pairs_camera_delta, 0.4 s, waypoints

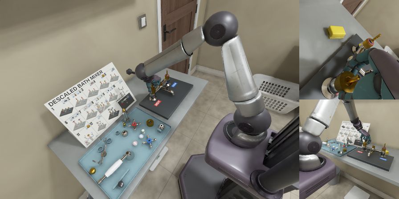R 16 -68 883, 8 70 71, 40 -67 62, 36, tips 14 21 124, 25 72 126, 6 73 125, -10 42 56, -22 42 51. Base. Camera 1504, -9 -70 -71

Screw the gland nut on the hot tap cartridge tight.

position x=-1 y=+1 z=-1 rotation rx=+0.0 ry=+0.7 rz=+0.2 grip=+14 thumb thumb_x=+1 thumb_y=-7 thumb_z=+0 index index_x=-1 index_y=+7 index_z=+0 middle middle_x=+0 middle_y=+6 middle_z=+0 ring ring_x=+0 ring_y=-1 ring_z=+4 little little_x=+0 little_y=-1 little_z=+3 | base forward=+0 left=+0 turn_left=+0.0
